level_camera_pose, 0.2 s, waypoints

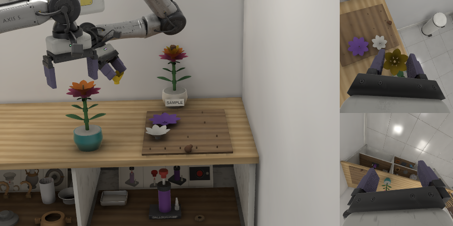R -248 434 1263, 0 100 0, -86 0 -52, 94. L -213 638 1899, 60 71 -36, -51 0 -86, 53. Base. Camera 927, -1 39 92, 100 3 0
R438608566500600500414500448094 L447659725560571464449500414053 B500500500

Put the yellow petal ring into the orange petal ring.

R438609566 L434657725556571457439500420045
